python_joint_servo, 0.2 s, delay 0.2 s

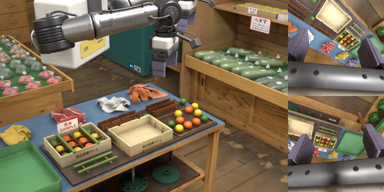R joints 117 51 -103 93 107 -97 42, 537 -313 608, 0 0 -100, 0 -100 0, 94. L joints 114 39 -92 109 112 -96 71, 457 151 622, 0 0 -100, 0 -100 0, 94. Torso joints 565. Base. Camera 900 -1306 1019, -36 82 -44, 92 40 0
right.servo_j([2.039, 0.885, -1.804, 1.629, 1.870, -1.687, 0.727])
right.gripper.move(0.094)
left.servo_j([1.985, 0.682, -1.601, 1.904, 1.950, -1.681, 1.237])
left.gripper.move(0.094)
torso.move(0.565)
base.move(0.000, 0.000, 0.000)

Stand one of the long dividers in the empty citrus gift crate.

left.servo_j([1.880, 0.739, -1.626, 2.064, 1.844, -1.598, 1.182])
left.gripper.move(0.056)
